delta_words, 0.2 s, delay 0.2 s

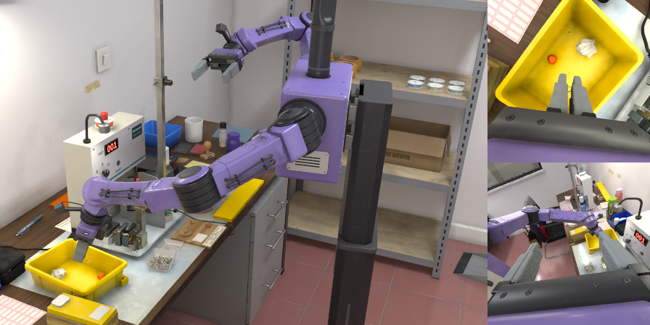R -79 479 1655, -44 30 -85, -87 10 49, 94. L -413 908 1351, -34 94 1, 3 0 100, 11. Base. Camera 1007, 2 41 91, 100 -4 0

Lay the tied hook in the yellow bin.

R left 1 away 1 tipaway 0 L left 14 down 69 away 5 tipaway 0 close 2 B500500500
